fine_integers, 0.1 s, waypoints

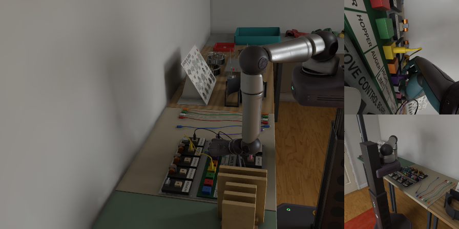R 459 128 33, 24 -69 -68, 97 21 13, 1, tips 13 36 105, 18 58 109, 7 45 63, -10 43 56, -22 42 51. Base. Camera 279 1360 885, 25 -85 -46, -97 -25 -6
45945,12786,3340,15498,18057,-5265,56,1257,3603,10489,1810,5841,10901,654,4478,6307,-1041,4283,5589,-2232,4170,5087,0,0,0

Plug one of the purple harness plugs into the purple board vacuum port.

46008,12772,3288,15604,18219,-5202,94,2099,6092,8818,2513,3138,8713,652,4485,6379,-1086,4312,5618,-2199,4170,5083,-90,2,0
